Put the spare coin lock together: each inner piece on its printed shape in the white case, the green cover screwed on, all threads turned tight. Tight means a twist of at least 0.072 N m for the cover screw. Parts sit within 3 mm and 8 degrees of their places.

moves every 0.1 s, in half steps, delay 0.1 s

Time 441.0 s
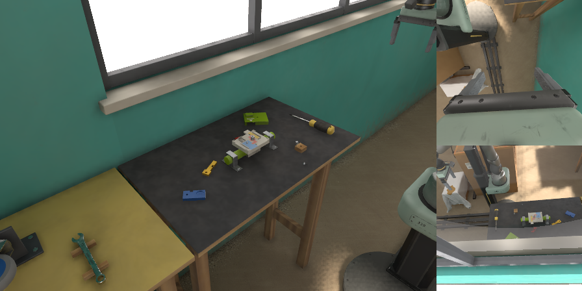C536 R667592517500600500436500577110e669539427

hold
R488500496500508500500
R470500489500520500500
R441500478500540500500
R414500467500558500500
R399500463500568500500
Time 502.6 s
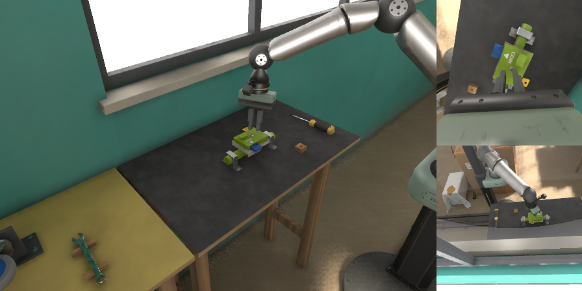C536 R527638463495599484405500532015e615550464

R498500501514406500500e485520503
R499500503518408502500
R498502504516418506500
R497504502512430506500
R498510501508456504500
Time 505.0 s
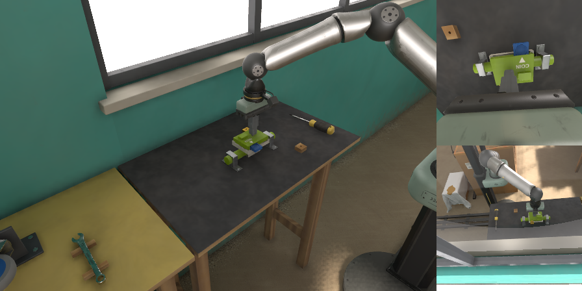C536 R526642464500600500420500440000e612556466

R500508500500576500500
R500508500500598500500
R500508500500606500500
R500508500500610500500e490490478
R500508500499610498500
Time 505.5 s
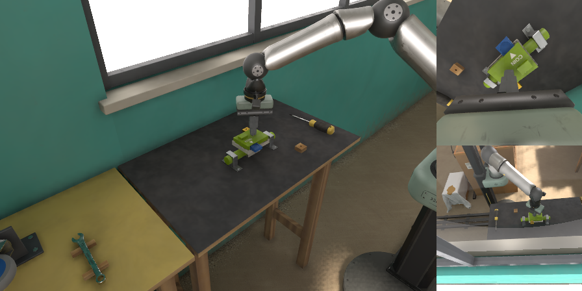C536 R526642464499600500400499507000e611552460

R500508500499610498500
R500508500500610500500
R498508501502610499500
R498508501502610499500
R498508501500610500500e491494477
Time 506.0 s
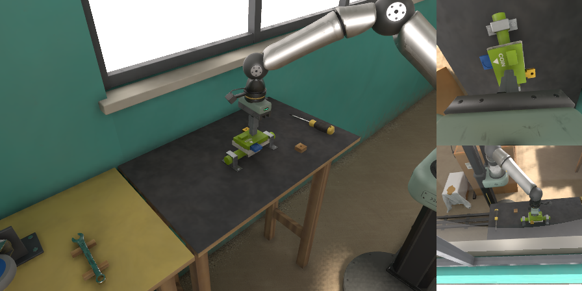C536 R526642464500600500455500589000e608548452

R499508503500610500500
R499508503500610500500
R501508502500610500500
R501508502500610500500
R501508502502610499500
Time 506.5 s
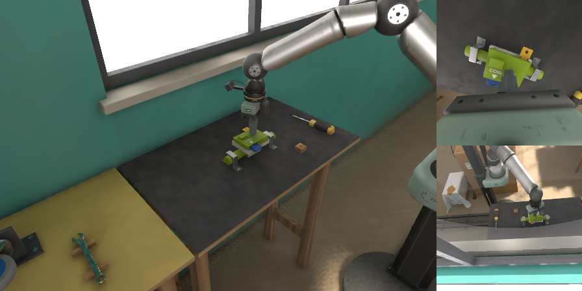C536 R526642464499600500553500585000e606546445

R501508502501610497500e489500476
R501508502499610498500
R501508502500610500500
R501508502502610499500
R503508501502610499500
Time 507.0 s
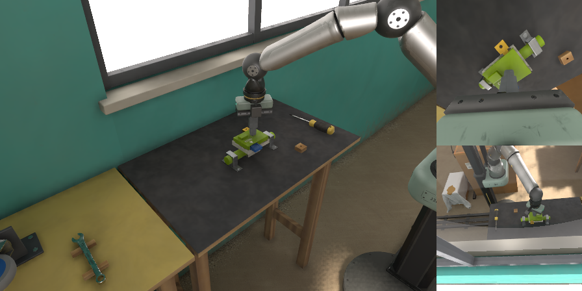C536 R525642464500600500600500499000e603545437

R503508501500610500500
R503508501500606500500e491504480
R503508501499586498500
R503508501499562498500
R503508501501534497500
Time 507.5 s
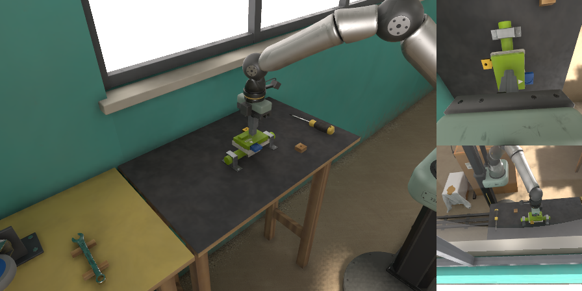C536 R525642464499600500557500418000e601545430

R503508501501512497500
hold
hold
R503502501
R503496501500500500522
R503490501
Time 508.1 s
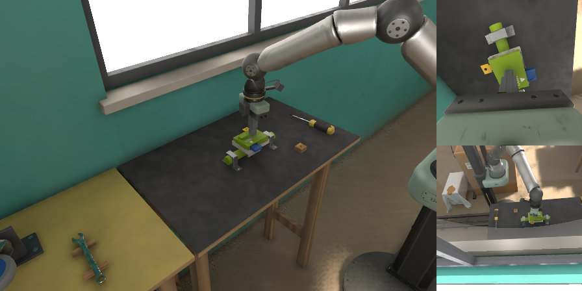C536 R525642464500600500544500410000e600546429

R500484500
hold
hold
hold
hold
hold
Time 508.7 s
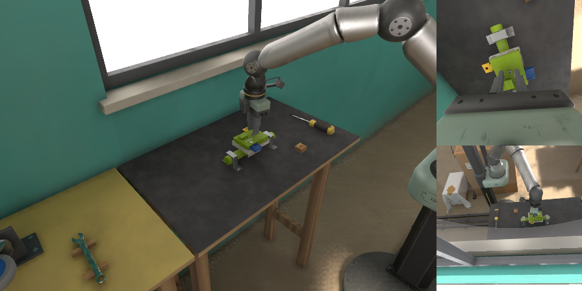C536 R526640464500600500544500410022e601545429

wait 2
R499502498500478500491
R499506498500450500500
R498504501500424500500
R500502500500402500500
R500500500500392500500
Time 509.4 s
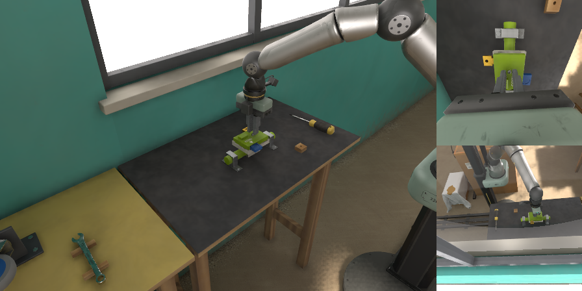C536 R525640464500600500578500437013e601545431

R500500500500390500500e511500534
R500500500500390500500
R500500500500392500500
R500500500500392500500
R500500500500392500500
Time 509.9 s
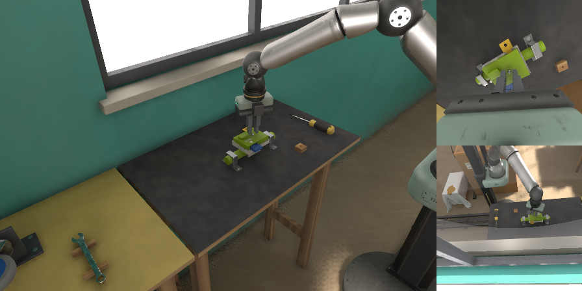C536 R526640464500600500594500535013e604544439

R500500500499390498500
R500500500499390498500e509508535
R499500503500392500500
R501500502500392500500
R501500497500390500500
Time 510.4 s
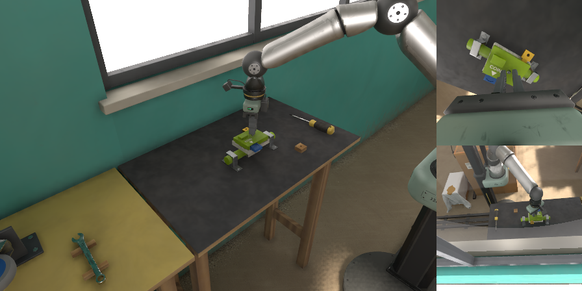C536 R526640464500600500518500598013e607546447

R500500500500390500500
R500500500500392500500e510512532
R500500500500392500500
R501500502500390500500
R500500500500390500500
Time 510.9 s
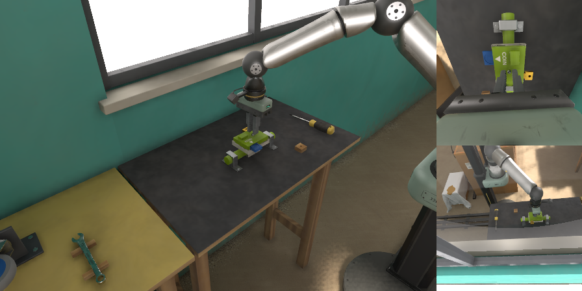C536 R526640464500600500424500565013e609548454

R498500501500392500500
R500500500500392500500e507520532
R500500500500390500500
R500500500500394500500
R500500500500414500500
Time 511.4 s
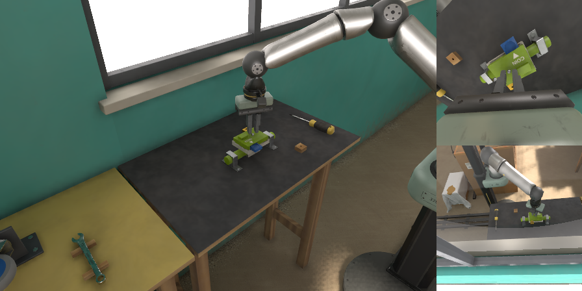C536 R526640464500600500405500468013e611553462

R500502500500438500500
R500508500500468500500
R500512500500490500500
R500512500
R500508500500500500487
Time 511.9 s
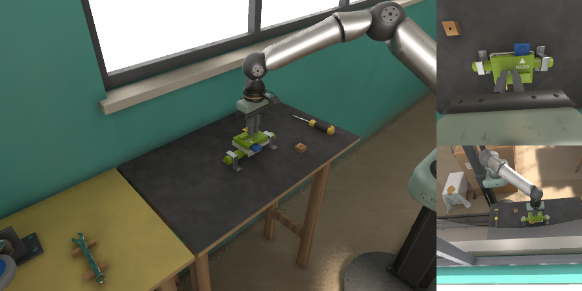C536 R526642464500600500424500434013e612555465

hold
hold
hold
R500502500500504500500
R500502500500524500500
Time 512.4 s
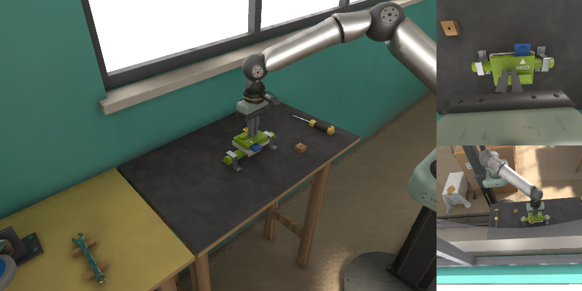C536 R526643464500600500424500435008e612556465

R500502500500548500500
R500502500500578500500e497490488
R499502498500600500500
R499502498500610500500
R499502498500610500500
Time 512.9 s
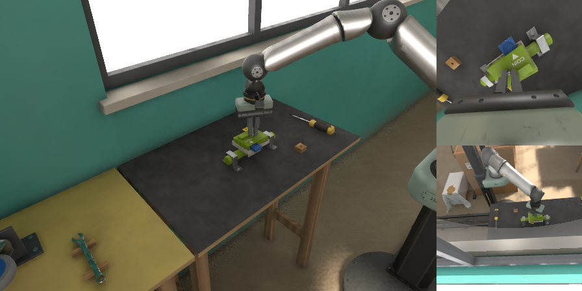C536 R526643464500600500400500495008e611553462

R499502498500610500500
R499502498500612500500
R499502498500612500500e493490476
R499502498500610500500
R499502498500610500500
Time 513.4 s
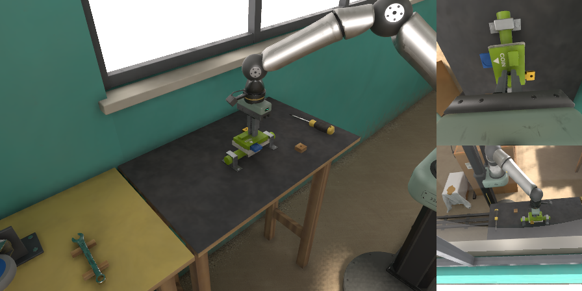C536 R526643464500600500446500584008e608549454

R499502498500610500500
R499502498501610502500
R499502498501612502500e492492474
R499502498500612500500
R499502498500610500500
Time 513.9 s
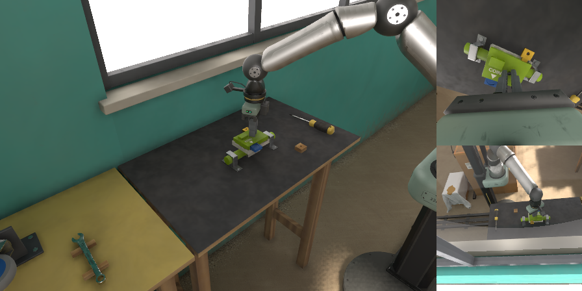C536 R526643464500600500547500588008e606546446

R500502500500612500500
R500502500500612500500
R500502500500610500500
R500502500500610500500e491500477
R500502500500612500500
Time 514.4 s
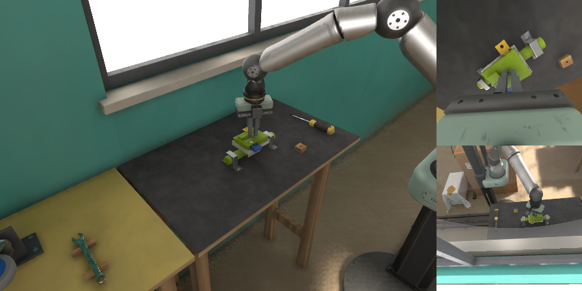C536 R526643464500600500600500504008e603545437

R500502500500612500500
R500502500500610500500
R500502500500610500500
R500502500500612500500
R500502500502608499500e489504476
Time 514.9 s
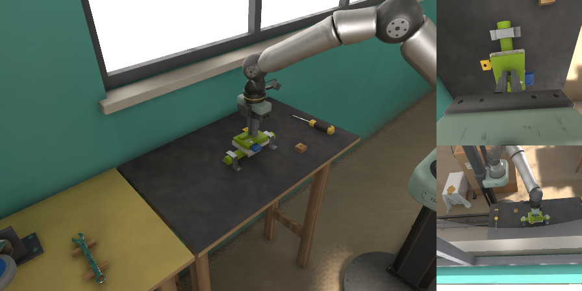C536 R526643464500600500552500415008e600546430

R500502500502588499500
R500502500500562500500
R500502500500534500500
hold
hold
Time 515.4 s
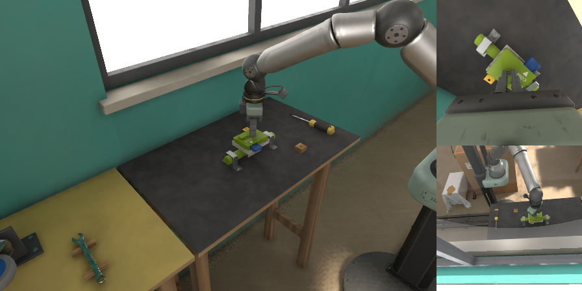C536 R525643464500600500494500400008e598546425

R500502500500498500510
R500502500500498500505
hold
hold
R500498500500496500500
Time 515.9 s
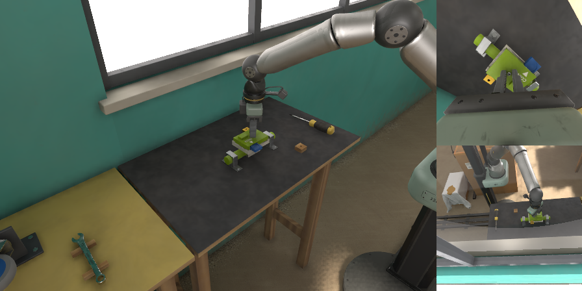C536 R525643464500600500494500400013e598547425

R501494502500478500500
R504490502500452500500
R503490501500424500500
R500492500500402500500
R498494501500392500500
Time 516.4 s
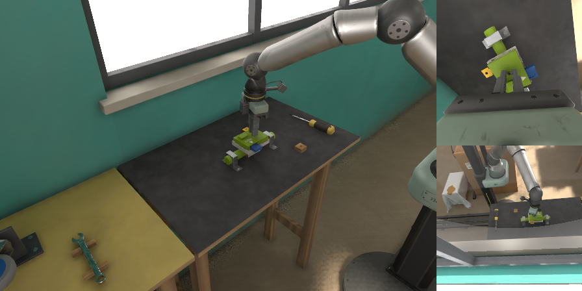C536 R526641464500600500538500408013e600545427

R500496500500390500500e514496534
R500500500500390500500
R501500502499390498500
R500500500499390498500
R500500500498390501500
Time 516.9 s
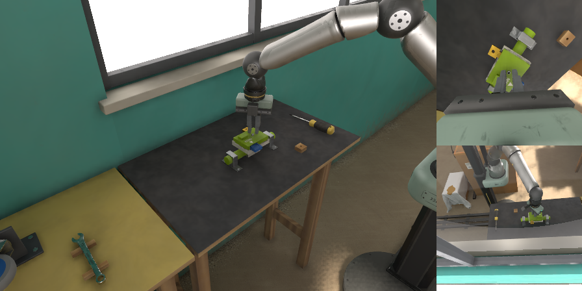C536 R526641464500600500599500486013e603544435

R500500500498390501500
R500500500500390500500
R499502498500390500500e510506532
R500500500500390500500
R501500502500392500500
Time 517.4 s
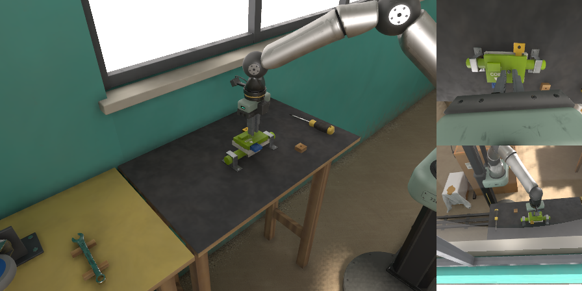C536 R526641464500600500562500579013e606545442

R500500500500390500500
R500500500500390500500
R500500500500390500500e510510532
R500500500500390500500
R500500500500390500500
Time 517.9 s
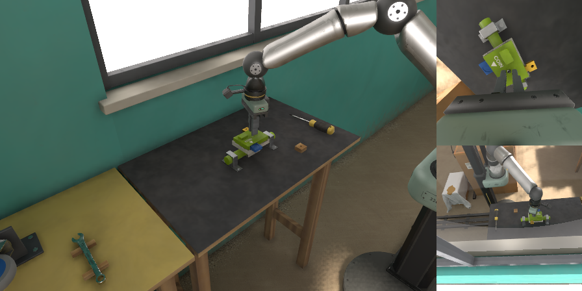C536 R526641464500600500463500593013e608547450

R500500500500392500500
R500500500500390500500e508514533
R498500501500390500500
R500500500500392500500
R502502499500390500500
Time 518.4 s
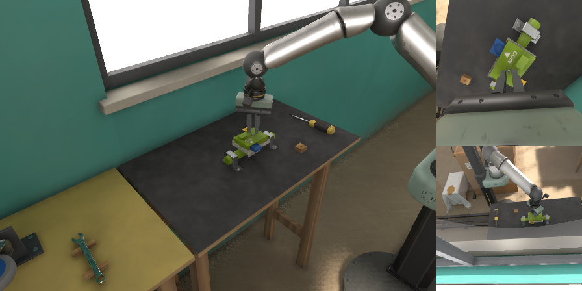C536 R526641464500600500401500515013e610550458

R500502500500394500500
R498506501500414500500e504522527
R497510499500438500500
R499512498500466500500
R499508498500490500487
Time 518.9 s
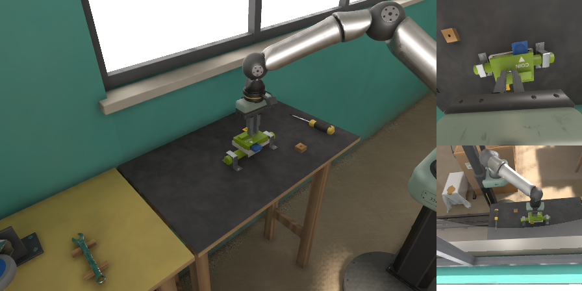C536 R526642464500600500420500440013e612555465

R499504498
hold
hold
R500502500500504500500
R500502500500524500500
R499502498500548500500
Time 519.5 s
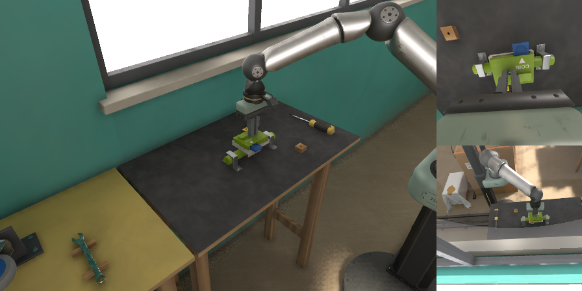C536 R526643464500600500419500442007e611556465

R499502498500578500500
R499502498500600500500
R499502498500610500500
R499502498500612500500e493486476
R499502498500610500500
